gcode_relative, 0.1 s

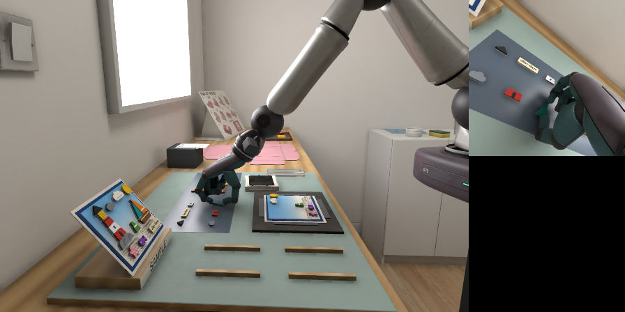R 619 -153 833, 3 -1 -100, 95 -32 3, 12, tips 17 27 106, 17 65 108, 6 43 70, -10 40 63, -21 40 57. Base. Camera 703 597 1123, -16 -96 -22, -99 17 -2

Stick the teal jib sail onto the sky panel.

G91 G1 X-1.1 Y-0.2 Z5.1 A0.0 B0.0 C0.0 S10.0
M100 (ring) 0.0 0.9 -0.5
M100 (little) -0.2 1.1 -1.6
